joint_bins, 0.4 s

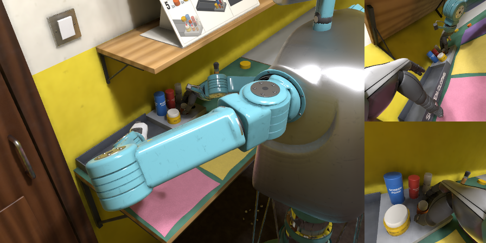R joints 36 11 -52 93 -14 -80 111, 562 -55 56, 42 37 -83, 68 -73 3, 43, tips 15 18 125, 21 76 126, 4 75 125. L joints 98 75 -125 117 15 -3 61, 459 244 117, 27 -26 -93, -68 63 -37, 96, tips 15 12 123, 21 -106 124, 4 -106 125. Torso joints 336. Base. Camera -217 738 813, 57 -57 -60, -75 -66 -9

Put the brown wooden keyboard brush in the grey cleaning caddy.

126 133 131 146 131 117 122 113 128 128 128 128 128 128 128 128 128 128 128 128 128 128 128 128 255 128 128 128 128 128 128 128 128 128 128 128 128 128
